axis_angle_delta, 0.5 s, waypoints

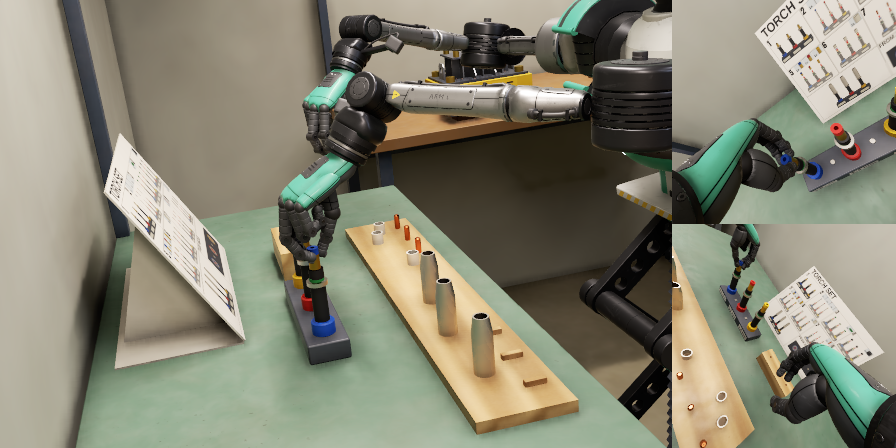R 531 -288 182, 0 0 -100, 85 52 0, 29, tips 15 25 124, 23 69 126, 6 69 125, -10 40 66, -21 39 59. L 646 94 138, 0 2 -100, -100 -4 0, 4, tips 20 -38 123, 25 -59 126, 6 -55 124, -10 -42 56, -22 -42 51. Base. Camera 775 1106 519, -15 -93 -32, -97 20 -12

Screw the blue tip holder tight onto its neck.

right position: 0.0 0.0 0.0; gripper: 2.9; thumb: 0.0 0.0 0.0; index: 0.0 0.0 0.0; middle: 0.0 0.0 0.0; ring: 0.0 0.0 0.0; little: 0.0 0.0 0.0
left position: 0.0 -0.1 0.0; rotation: -0.02 0.02 -1.00 19.2; gripper: 0.0; thumb: -0.8 -1.8 -0.8; index: -0.4 1.9 -0.7; middle: 0.0 0.5 -0.2; ring: 0.0 -0.1 -0.1; little: 0.1 0.1 0.1
base: 0.0 0.0 0.0
